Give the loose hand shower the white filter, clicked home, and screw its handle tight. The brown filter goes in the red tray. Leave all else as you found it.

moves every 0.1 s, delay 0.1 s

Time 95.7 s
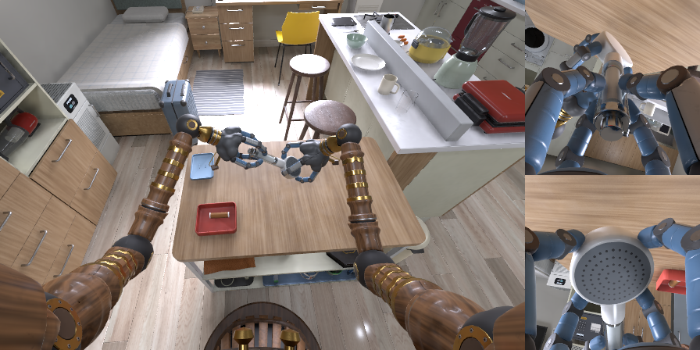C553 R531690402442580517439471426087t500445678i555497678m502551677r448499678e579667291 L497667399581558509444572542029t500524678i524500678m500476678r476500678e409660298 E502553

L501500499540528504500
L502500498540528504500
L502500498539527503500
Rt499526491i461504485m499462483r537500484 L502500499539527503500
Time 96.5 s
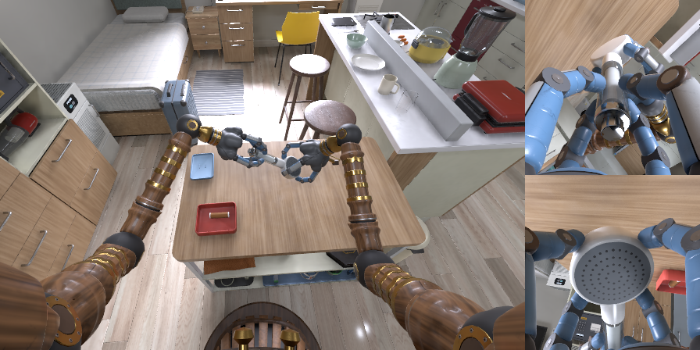C553 R531690402442580517440472426087t500445678i555497678m502551677r448499678e579667291 L497668399581558510495490599029t500524678i524500678m500476678r476500678e405658299 E502553

hold
L502500499499499499500t500480488i471502482m502530482r529499483
L502500499497498499500t500492496i488501494m501512494r512500494
L502500499496497499500t500501500i500500501m500499500r499500500
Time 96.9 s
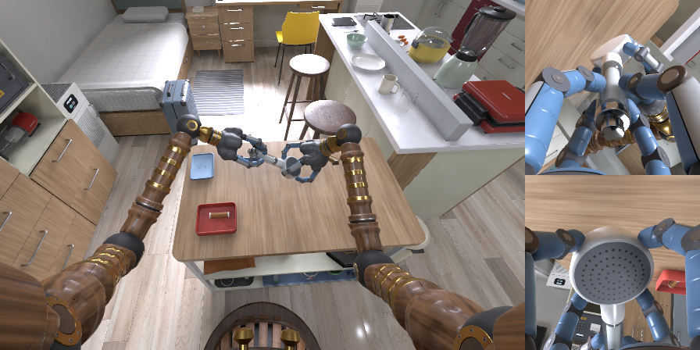C553 R531690402442580517440472426087t500445678i555497678m502551677r448499678e579667291 L497668399581558509494492599029t500524678i524500678m500475678r476500678e405658298 E502553

L502499499494496499500t500501500i501500500
L502499498487491499500t500501500i501499500m500499500r499500500
L502500498480486498500t500502499i502499499m500499499r499500499
L502500499471480497500t500505500i505499500m499495500r495501500e511504501
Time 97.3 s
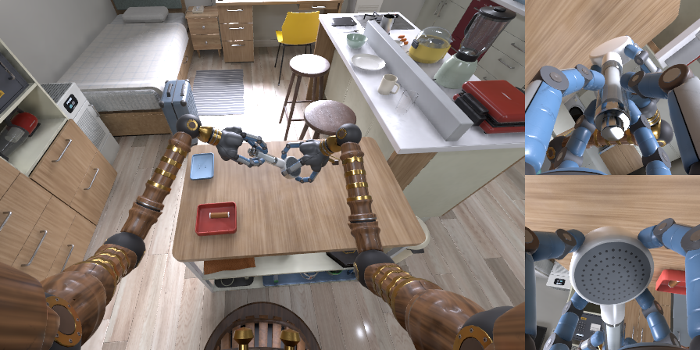C553 R530690402442580516440471426087t500445678i555497678m502551677r448499678e579667291 L497668399581558510482510598034t500527678i527500678m500473679r473500678e406659298 E502553

L501500499464475496500t500506500i506500500m499493500r493500500
L500499499461472496500t500504501m500495501r495500501
L500498499461472496500
L500499498461473496500
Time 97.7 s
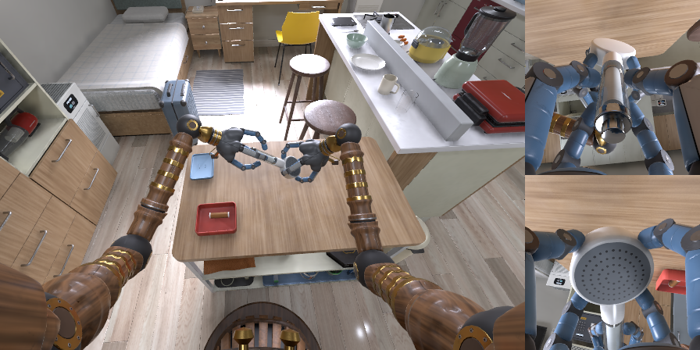C553 R530689402442580517440472426087t500445678i554497678m502552677r448499678e579667291 L497668399581557510451560563046t500532679i533500678m500467679r467500678e410661297 E502553

L500499498461473496500
L500499499461473497500
L500499499461473497500e503499503
L500499499462472496500
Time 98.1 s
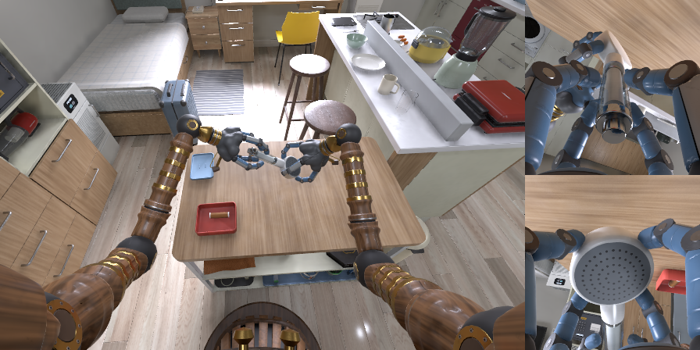C553 R530689402442580517440472426087t500445678i554497678m502552677r448499678e579667291 L497668399581558509442582496046t500532679i533500679m500467679r467500679e413662297 E502553

L500499499462472496500
L500499499461473496500
L500499499461473496500
L500499499461473496500
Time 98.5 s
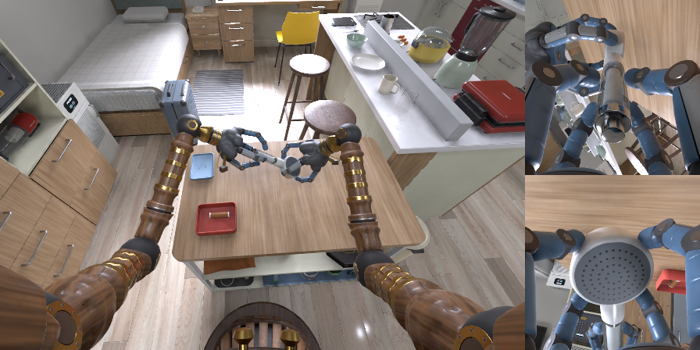C553 R530689402442580517440472426087t500445678i554497678m502552677r448499678e579667291 L497668399581558509464562431046t500532679i533500679m500467679r467500679e416663297 E502553

L500499499462473496500e502500502
L500499499462473496500
L500499499461472496500
L500499499461472496500
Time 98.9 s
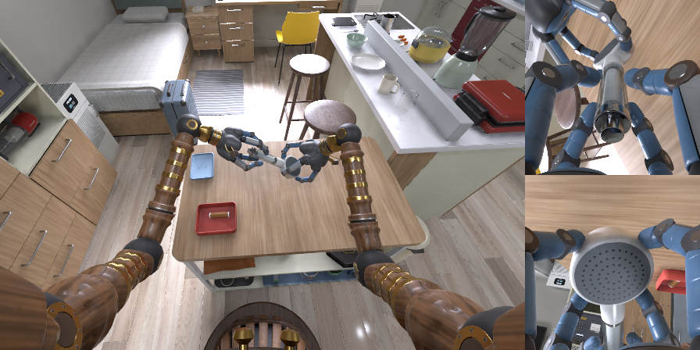C553 R530689402442580517440472426087t500445678i554497678m502552677r448499678e579667291 L497667399581558509503512401046t500532679i533500679m500467679r467500679e418664297 E502553

L500499498462473496500
L500499498462473496500
L500499499461473496500
L500499499461473496500e502499502
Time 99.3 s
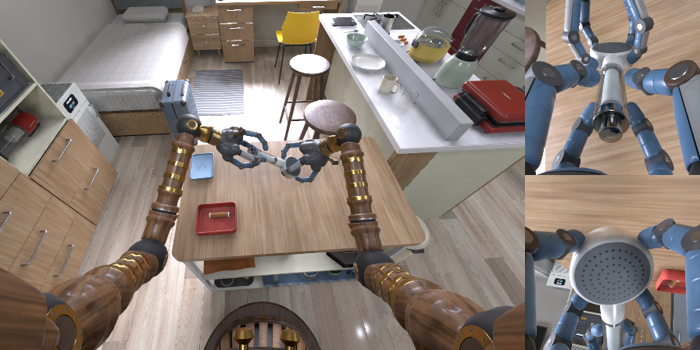C553 R530689402442580517440472426087t500445678i554497678m502552677r448499678e579667291 L497667399581557509541455421046t500532679i533500679m500467679r467500679e421664297 E502553

L500499499461473496500
L499499499462472496500
L500499499462472496500
L500499498461473496500
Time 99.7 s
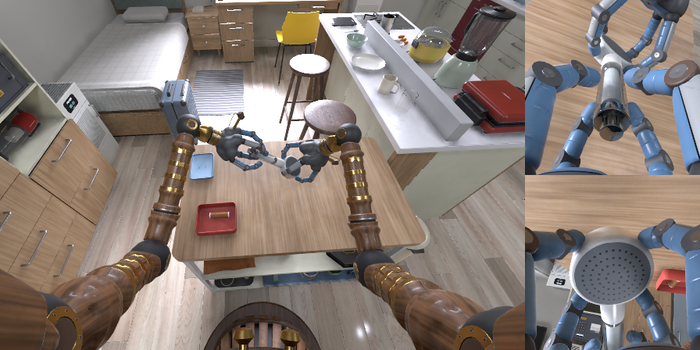C553 R530689402442580517440472426087t500445678i554497678m502552677r448499678e579667291 L497667399581557510558421480046t500532679i533500679m500467679r467500679e423665296 E502553

L500499499461473496500
L500499499461473497500
L500499498469478497500
L500499499485488498500
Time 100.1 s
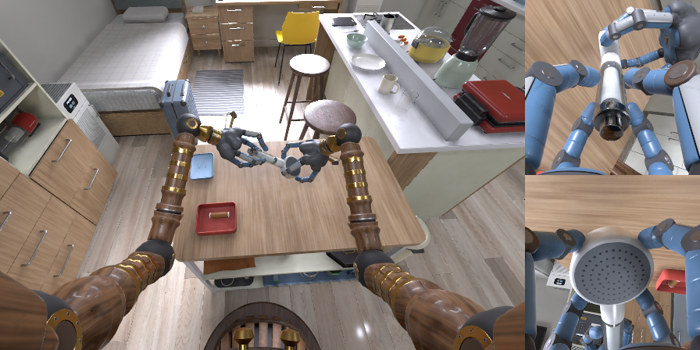C553 R530689402442580517440472426087t500445678i554497678m502552677r448499678e579667291 L497667399581557509548425546046t500532679i533500679m500467679r467500679e425666296 E502553

L501499499496497500500
Rt499526492i461502485m501461483r538501484 L500499499
hold
Lt500495500i496500500m500506499r505500500
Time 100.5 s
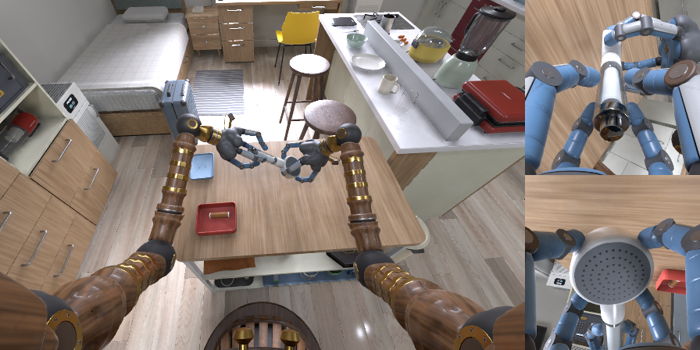C553 R530689402442580517440472426087t500445678i555497678m502551677r448499678e579667291 L497667399581558509546427550046t500532679i533500679m500467679r467500679e425666296 E502553

L499499499502501500500i490500500
L500499499503502500500t500495500i496500500m500505500r505500500
L500499499504503500500t500495500i495500500m500504500r505500500e496498502
L500499499508506501500t500496500i496500500m500504500r505500500
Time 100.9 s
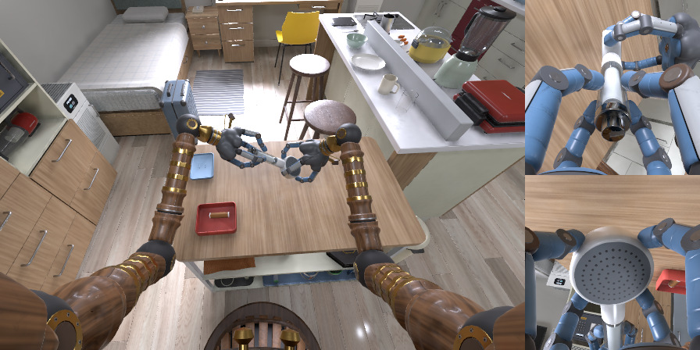C553 R530689402442580517440472426087t500445678i555497678m502551677r448499678e579667291 L497667399581557509548425546034t500526679i527500679m500473679r473500679e425665296 E502553

L500499499515510502500t500494497i490500496m500509496r509500496
L500499499523516502500t500488493i481500489m500519489r518500489
L500499498532522503500t500485490i476501485m501524485r524499485
L500499498537526504500t500484490i475501485m501524485r524499485
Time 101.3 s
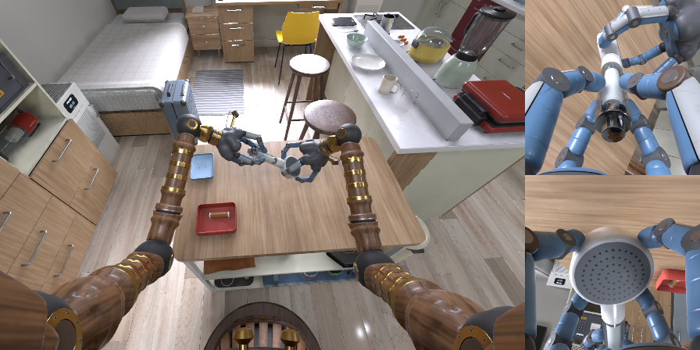C553 R530689402442580517440471426087t500445678i555497678m502552677r448499678e579667291 L497667399581558510557418506030t500524678i524499678m499475678r475501678e424665296 E502553

L499499499539528504500t500480488i470501481m502530481r530499481e487495504
L499499499539528504500t500476486i465501477m501534478r534498477
L499499499539527503500i465501476m501534477r535498477
L499498499539528503500
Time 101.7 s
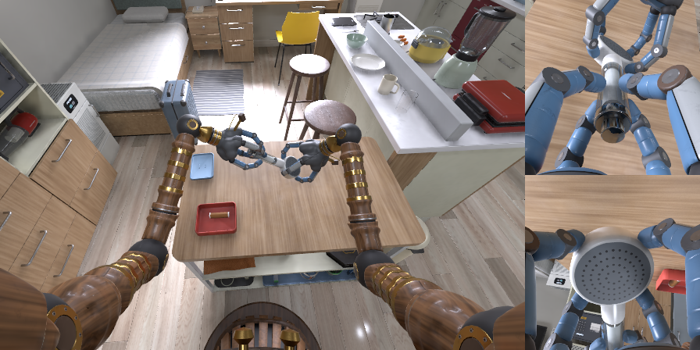C553 R530689402442580517440472426087t500445678i555497678m502552677r448499678e579667291 L497668399581557510550439439029t500524677i524500678m499476677r476501677e420665296 E502553

L499498499539528504500
L499498499539527504500e491495504
L499498499539527504500
Rt499526492i462503486m500462483r538500484 L499498499539527504500
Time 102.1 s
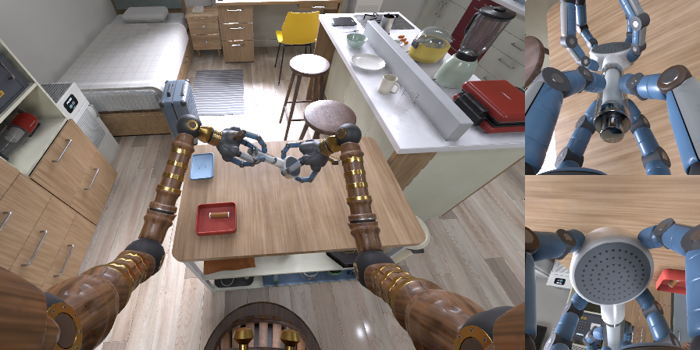C553 R530689402442580517440472426087t500445678i555497678m502552677r448499678e579667291 L497668399581558509518491402029t500524677i524500678m499476677r476501677e417664297 E502553

L499499499539527504500
L499498499539528504500
L499498499539528504500
L499498499539527504500e491496504
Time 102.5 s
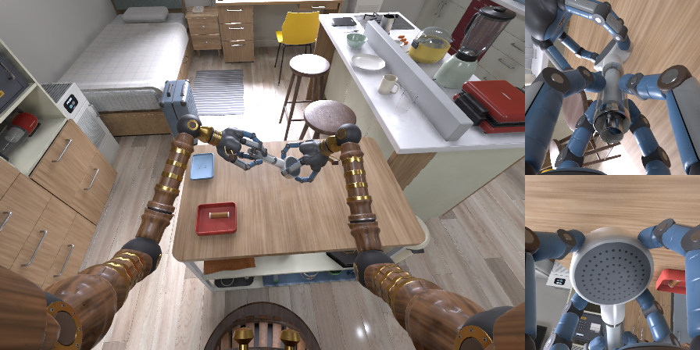C553 R530689402442580517440472426087t500445678i555497678m502552677r448499678e579667291 L497668399581558509476547415029t500524677i524500678m499475677r476501677e415663297 E502553

L499498499539527503500
L499498499539527503500i465502476m502534477
L499498499539527504500
L500498499539527504500
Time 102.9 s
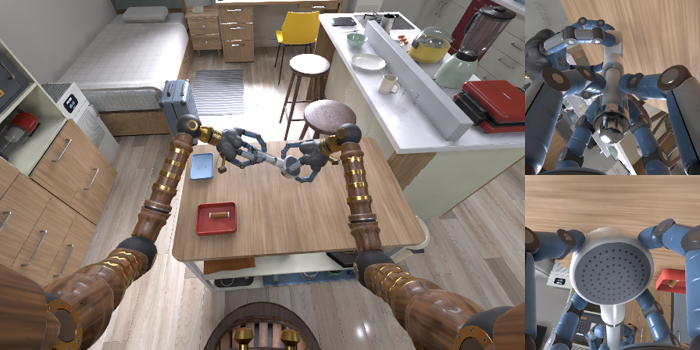C553 R530689402442580517440472426087t500445678i554497678m502552677r448499678e579667291 L497668399581558510447579470029t500524677i524500678m500475677r476500677e412662297 E502553

L500498499539528504500
L499499498539528504500e492495504
L499498498539527503500
L499498499539527503500
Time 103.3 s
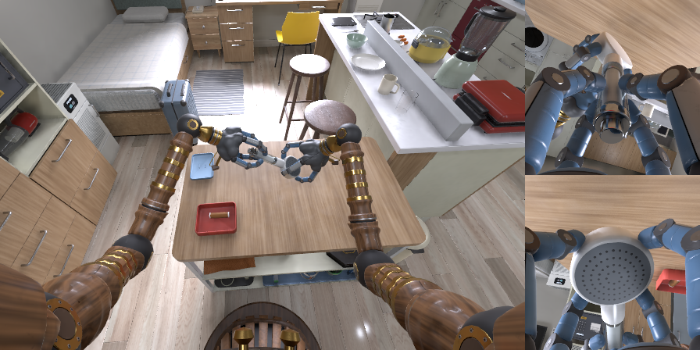C553 R530689402442580517440472426087t500445678i555498678m502552677r448500678e579667291 L497668399581558509444572541029t500524677i524500678m500476677r476500677e409661298 E502553

L499498499539527504500
L500498499539527504500e491494504
L500498499539528503500e477486507
L499498498539528503500e467480510
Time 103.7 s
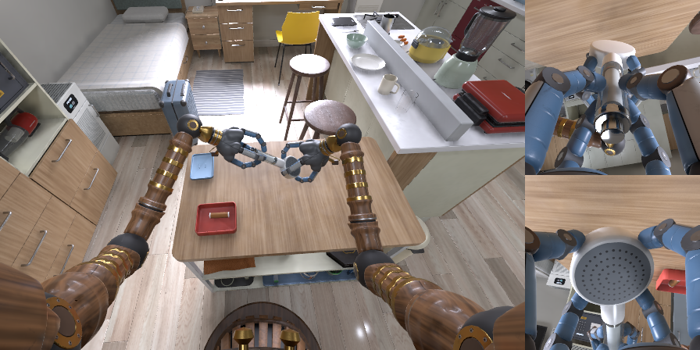C553 R530689402442580517440471426087t500445678i555498678m502552677r448499678e579667291 L498668399581558509469529591029t500524677i524500678m500476677r476500677e404658299 E502553

L498499498538527503500e463475511
L499499498525518502500e473480509
L499498499510507501500
hold
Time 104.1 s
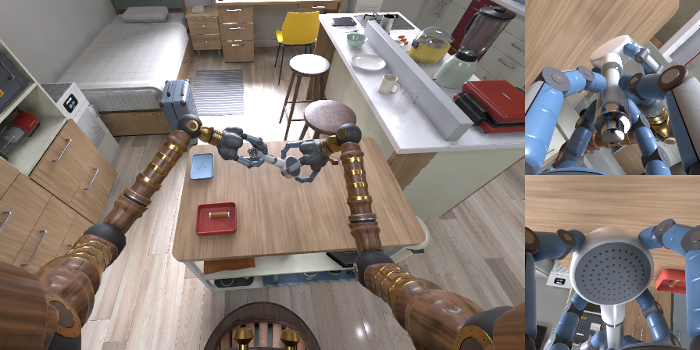C553 R530689402442580517440472426087t500445678i555498678m502552677r448500678e579667291 L498668399581558509495491599029t500524677i524500678m500476677r476500677e394650302 E502553

hold
L499499498498499499500t500480488i469501480m502530481r530498481
L499499498497498499500t500491496i486501493m501513494r513499494
L499498499496498499500t500501500i500499500m499500500r500501500
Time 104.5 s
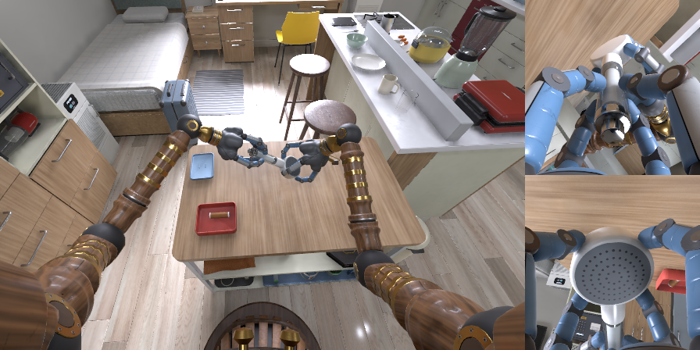C553 R530689402442580517440471425087t500445678i555498678m502552677r448500678e579667291 L498668399581558510493493600029t500524677i524500678m500475677r476500677e393651301 E502553

L500498499494496499500t500501500i501500500m499499500r499500500
L500499499488491499500t500501499i501500499m499499499r499500499
L500499498481486498500t500501499i501500499m500499499r499500499
L500498498471480497500t500503499i503499499m500497499r497501499e521513497
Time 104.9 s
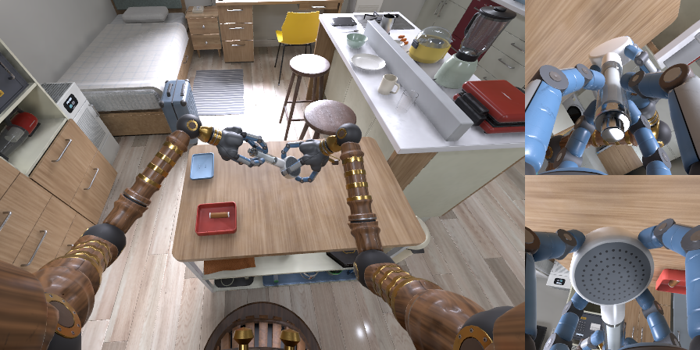C553 R530689402442580516440471426087t500445679i555497678m502552677r448499678e579667291 L497667399581557510480511597035t500527677i527501678m500473678r473500678e394651301 E502553

L501498499463475496500t500503500r497501500e540524493
L502500499461473496500i502499500e548525493
L502501498461472497500e536517495
L501501498461472497500i501500501m500499501
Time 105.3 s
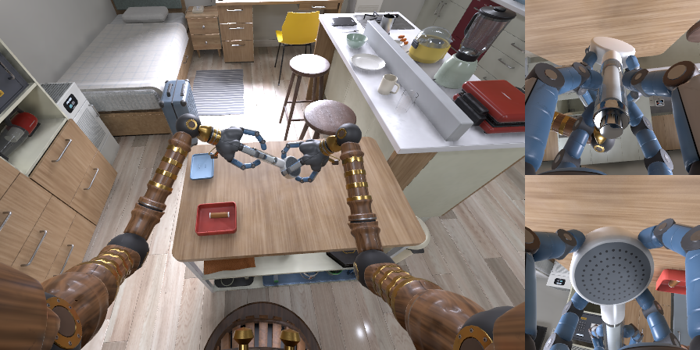C553 R530689402442580517440471426087t500445679i555497678m502552677r448499678e579667291 L497667399581557509450561561040t500529677i529500677m500470677r471501677e410661298 E502553

L500500499461473496500t500502501i502500501m500498501r498500501
L500499499461473496500i502500501m500498501
L501499498461473496500t500502501i502500501r498499501
L501499498462473496500t500502501m500499501r498499501
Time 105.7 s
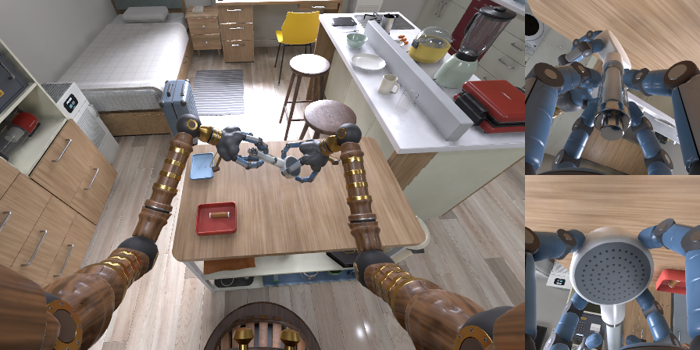C553 R530689402442580517440472426087t500445679i555497678m502552677r448499678e579667291 L497667399582557509443582493043t500531678i531500679m500468678r469500678e414662297 E502553

L500500499462473497500m500499501
L500499499461473497500
L500499499461473496500
L500499499462473496500e503500501
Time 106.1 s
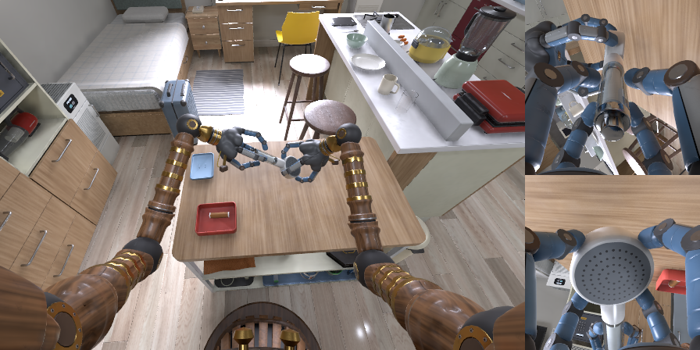C553 R530689402442580517440472426087t500445679i555497678m502552677r448499678e579667291 L497667399581558509465561429046t500532679i532500679m500467679r468500679e417663297 E502553

L500500499462473496500
L500499499461472496500
L501499498461472496500
L501499498462473496500
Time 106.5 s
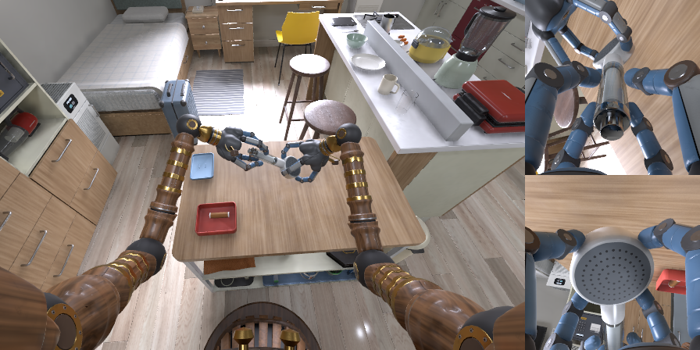C553 R530689402442580517440472426087t500445679i555497678m502552677r448499678e579667291 L497667399581558509504510401046t500533679i532500679m500467679r468500679e420664296 E502553

L500499499462473496500
L500499499462473496500
L500499499461473496500e502499502
L500499499461473496500
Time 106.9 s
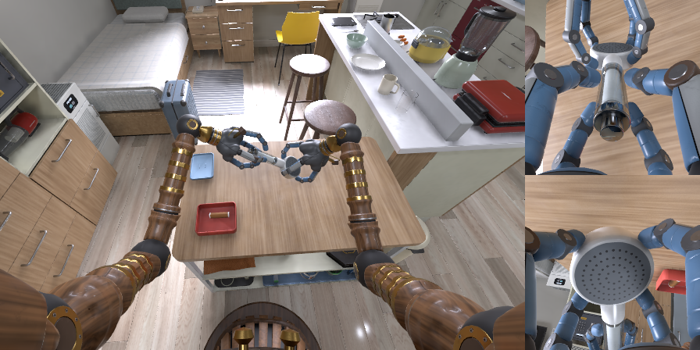C553 R530689402442580517440472426087t500445679i555497678m502552677r448499678e579667291 L497667399581557509541454422046t500533679i532500679m500467679r468500679e422665296 E502553

L500499499462473496500
L500499499462473496500
Rt499526491i462503486m501461483r539499483 L500499499462472496500
L500500498461472497500
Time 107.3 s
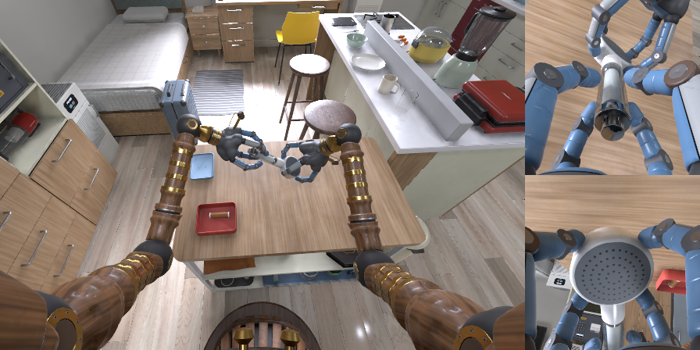C553 R530689402442580517440472426087t500445679i555497678m502552677r448499678e579667291 L497667399581557510558421482046t500533679i532500679m500467679r468500679e424665296 E502553

L500500498461473496500
L500499499462473496500e502499503
L500499499471479497500
L499498499486490499500
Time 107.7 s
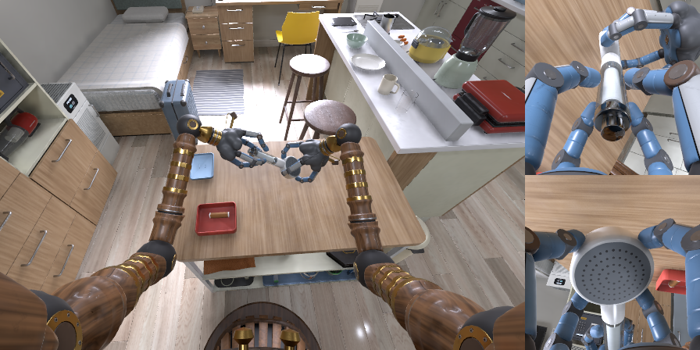C553 R530689402442580517440471426087t500445678i555497678m502552677r448499678e579667291 L497668399581557509548425546046t500533679i532500679m500467679r468500679e426666296 E502553

L500499499
hold
hold
L500499499501500500500t500495500i495500500m500505500r505500500
L500499499502501500500
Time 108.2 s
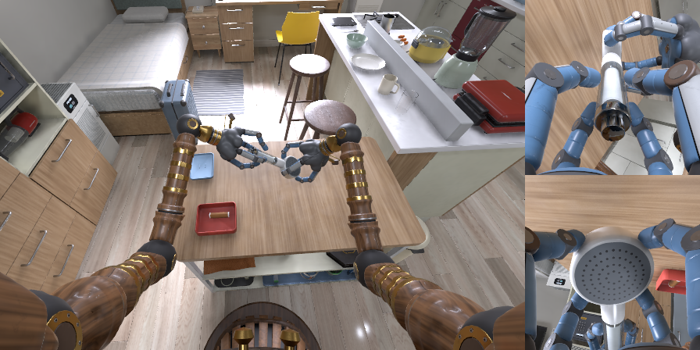C553 R530689402442580517440472426087t500445678i555497678m502552677r448499678e579667291 L497668399581558509547426549045t500532679i532500679m500468679r468500679e426666296 E502553

L500499499504503500500t500495500i494500500m500506500r506500500
L500499499506504500500t500495500i494500500m500506500r506500500
L500499499512508501500t500497499i495500498m500505498r505500498
L500499498520514502500t500489494i484500491m500516491r516500491
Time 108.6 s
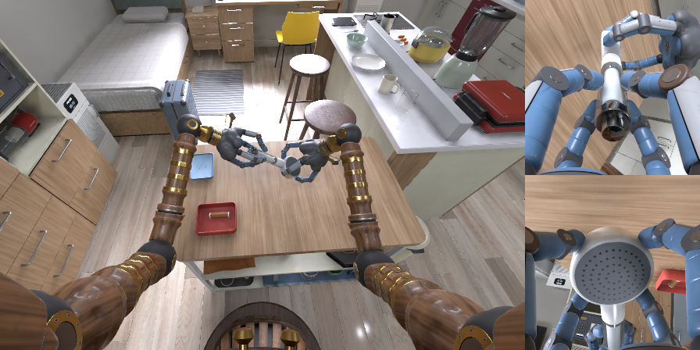C553 R530689402442580517440472426087t500445678i555497678m502552677r448499678e579667291 L497668399581557509549423541033t500526679i526499680m500474680r474500680e426666296 E502553

L500499498529520503500t500482489i473501483m500527483r527500483
L499499499535525504500t500481489i471501483m501528483r528499483
L499499499538527504500t500479487i468501480m501531480r531499480
L499498499539527504500t500477486i465501477m501534478r534499478
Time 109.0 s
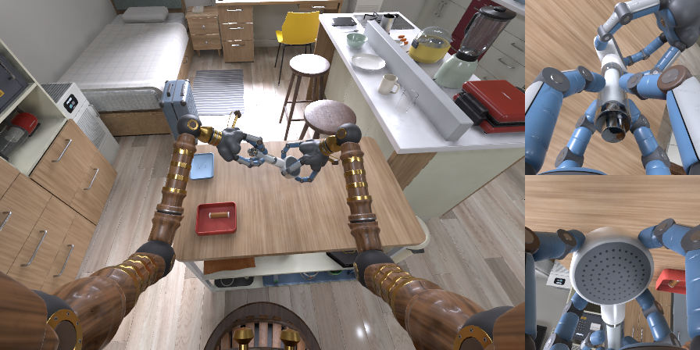C553 R530689402442580517440472425087t500445678i555497678m502552677r448499678e579667291 L498668399581558509558420486029t500524678i524499678m500476678r476500678e424665296 E502553

L499498499539527504500m501534477r535499477e491496503
L499498499539528504500t500476485i465501476m501535476r535499476e486494504
L499499499539528504500
L499499499538527504500m501535477
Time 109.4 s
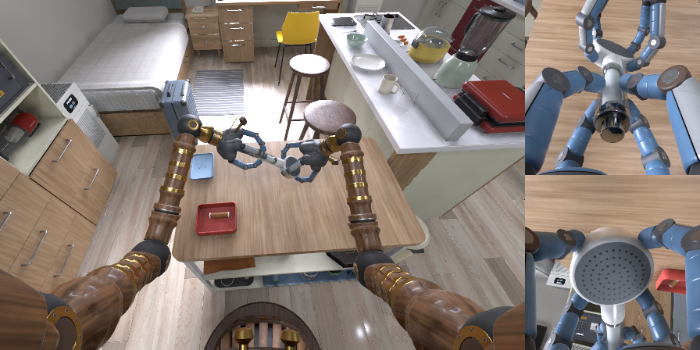C553 R530689402442580517440471426087t500445678i555497678m502552677r448499678e579667291 L498668399581558509543452424029t500524677i524499678m500476678r476500677e420664296 E502553

L499498499538527503500i464502475m501535476
L499498499539528503500
L499498499539527504500e491496503
L499498499539527504500
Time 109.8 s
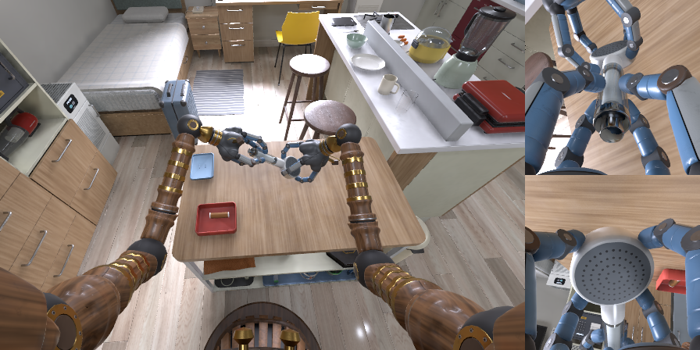C553 R530689402442580517440471426087t500445678i555497678m502552677r448499678e579667291 L498668399581557509506507400029t500524677i524499678m500476678r476500677e418664297 E502553

L499498499539527504500
L499499499539527504500
L499498499539528504500
L499498499539528503500
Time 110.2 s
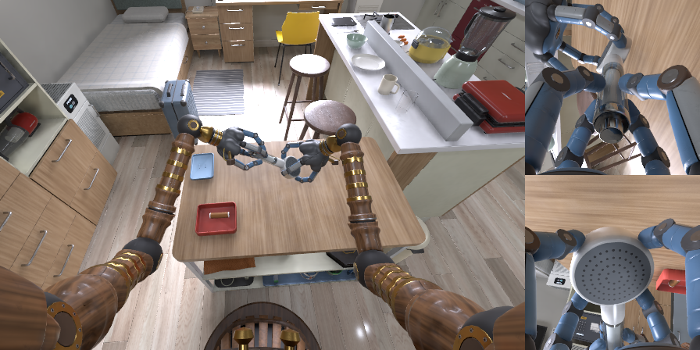C553 R530689402442580517440472426087t500445678i555497678m502552677r448499678e579667291 L498668399581558509467559426029t500524677i524499678m500476678r476500677e416663297 E502553

L499498499539527503500e491496503
L499498498539527504500
L499498498539527504500
L499498499539527503500
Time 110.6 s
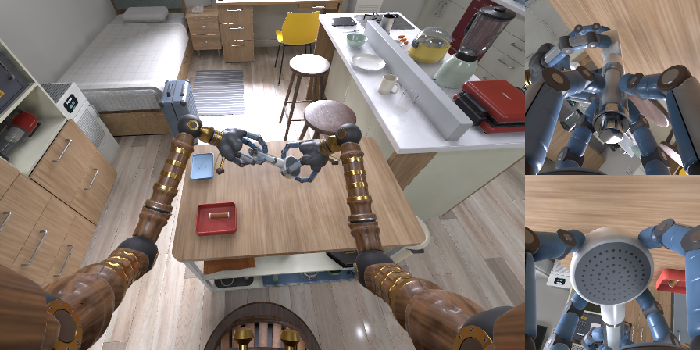C553 R530689402442580517440471426087t500445678i555497678m502552677r448499678e579667291 L498668399581558509443581489029t500524677i524499678m500476678r476500677e413662297 E502553

L499498499539527503500
L499498499539527504500
L499498499539527504500
L499498499538528504500e491495504
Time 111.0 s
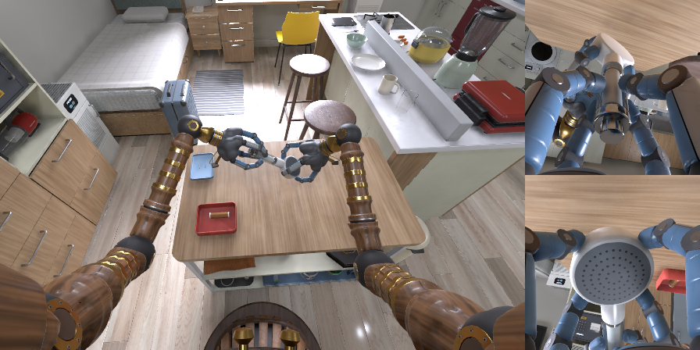C553 R530689402442580517440472426087t500445678i555498678m502552677r448499678e579667291 L498668399581558510448563557029t500524677i524499678m500476678r476500677e411661298 E502553

L499498498538528503500e487493505
L499498499539528503500e474486507
L499497499541528503500e459475511
L498498498532522503500e463475510
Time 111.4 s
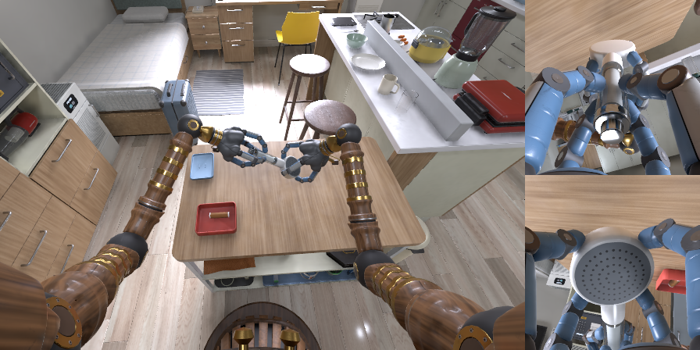C553 R530689402442580517440471426087t500445678i555498678m502552677r448499678e579667291 L498668399581558509480513597028t500524677i524499678m500476678r476500677e400655300 E502553

L498499498515510501500
hold
hold
hold
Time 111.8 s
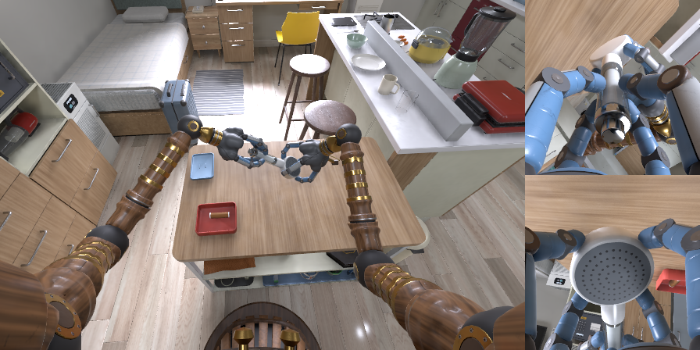C553 R530689402442580517440471426087t500445678i555498678m502552677r448499678e579667291 L498668399581558510494491599029t500524677i524499678m500476678r476500677e396652301 E502553

L499498499498500500500t500488494i480501490m501519490r519499490
L499498499497499499500t500501500i499500500m500501500r501500500
L499498499496497499500i501500500m500499500r499500500
L499498498494495499500t500501499i501500499m500499499r499500499
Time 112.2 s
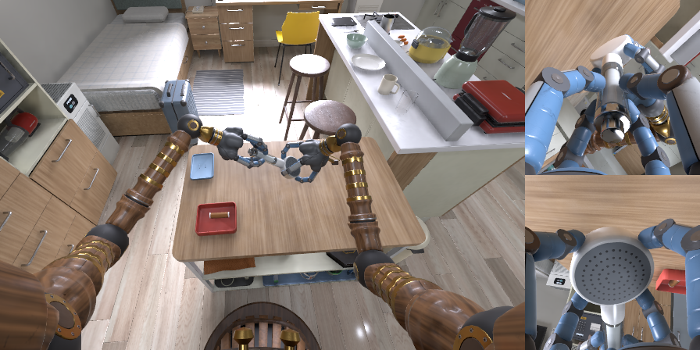C553 R530690402442580517440471426087t500445678i555497678m502552677r448499678e579667291 L498668399581557509493494600032t500526678i526500679m500474679r475500678e396652301 E502553

L500498498488491499500t500501499i501500499m500499499r499500499
L500499499480486498500t500502499i501499499m499498499r498500499
L501499499471480497500t500503500i503499500m499496500r496501500e520511498
L501499499464475496500r497500500e539522494
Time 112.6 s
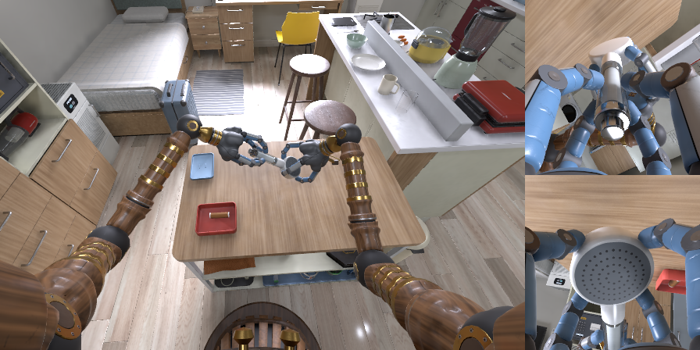C553 R530690402442580517440471426087t500445678i555497678m502552677r448499678e579667291 L497668399581557510476518596036t500528677i528500678m500472678r472499677e399655300 E502553

L502500498461472496500t500501500m500499500e546524493
L501501498460472497500t500501500i502500500m500499500r499500500e536516496
L501500498461473496500t500502501r498500501
L500500498461473496500i502501500m500498501
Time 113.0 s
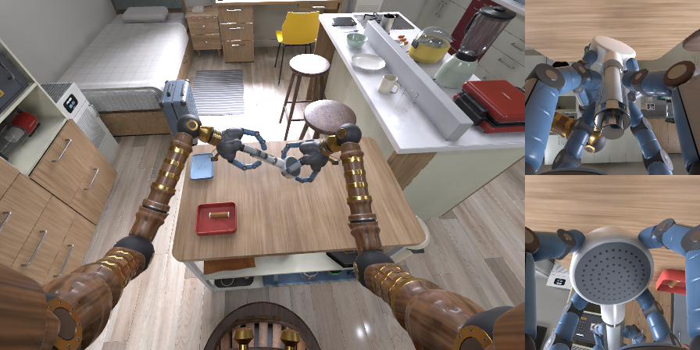C553 R530689402442580517440471426087t500445678i555497678m502552677r448499678e579667291 L497668399581557509447566553041t500530677i531499678m500469678r470500678e413662297 E502553

L500500499461473497500t500502501r498500501
L501499499461473497500
L501499499462473496500
L500499498462472496500
